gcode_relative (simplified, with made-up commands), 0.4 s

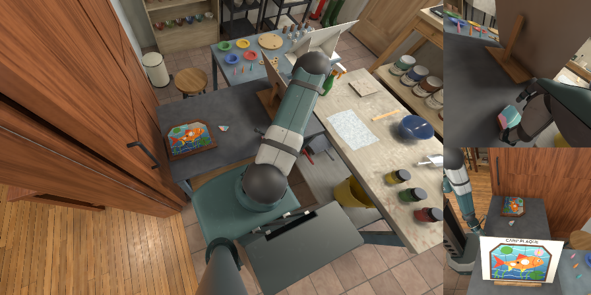R 357 -302 37, 23 9 -97, 39 -92 0, 44, tips 15 7 125, 15 87 126, 7 44 74. Base. Camera -4 148 937, 40 -17 -90, -40 -92 0

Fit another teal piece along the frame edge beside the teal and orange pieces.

G91 G1 X-3.7 Y0.6 Z-3.1 A8.6 B-21.6 C-22.9 S44.0
